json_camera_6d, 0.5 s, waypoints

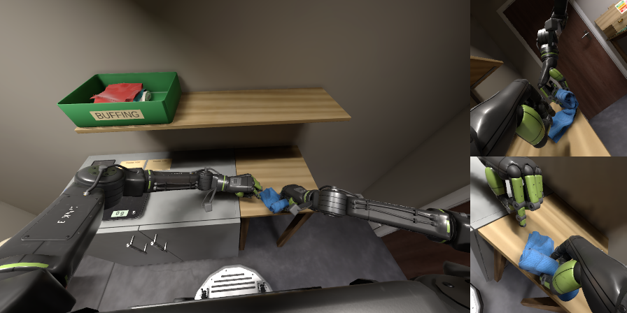R 197 195 629, -12 71 69, -29 -69 66, 3, tips 15 34 123, 16 59 124, 7 45 63, -10 43 56, -22 41 51. L 91 159 623, 66 52 53, -74 40 53, 0, tips 21 -44 80, 17 -48 125, 6 -43 74, -10 -40 66, -22 -38 60. Base. Camera 1441, 0 -67 -75
{"right": {"position": [0.197, 0.195, 0.629], "rotation": [-0.948, 0.123, -0.294, -0.295, -0.693, 0.658], "gripper": 0.003, "thumb": [0.015, 0.034, 0.123], "index": [0.016, 0.059, 0.124], "middle": [0.007, 0.045, 0.063], "ring": [-0.010, 0.043, 0.056], "little": [-0.022, 0.041, 0.051]}, "left": {"position": [0.091, 0.159, 0.623], "rotation": [-0.063, 0.751, -0.658, -0.745, 0.403, 0.531], "gripper": 0.000, "thumb": [0.021, -0.044, 0.080], "index": [0.017, -0.048, 0.125], "middle": [0.006, -0.043, 0.074], "ring": [-0.010, -0.040, 0.066], "little": [-0.022, -0.038, 0.060]}, "base": [0.000, 0.000, 0.000]}

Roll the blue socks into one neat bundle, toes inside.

{"right": {"position": [0.195, 0.190, 0.636], "rotation": [-0.957, 0.120, -0.265, -0.291, -0.416, 0.861], "gripper": 0.000, "thumb": [0.016, 0.042, 0.121], "index": [0.018, 0.052, 0.122], "middle": [0.007, 0.045, 0.063], "ring": [-0.010, 0.042, 0.056], "little": [-0.022, 0.041, 0.051]}, "left": {"position": [0.091, 0.159, 0.623], "rotation": [-0.063, 0.750, -0.658, -0.745, 0.404, 0.531], "gripper": 0.000, "thumb": [0.021, -0.045, 0.081], "index": [0.017, -0.048, 0.124], "middle": [0.006, -0.044, 0.074], "ring": [-0.010, -0.040, 0.066], "little": [-0.022, -0.038, 0.060]}, "base": [0.000, 0.000, 0.000]}
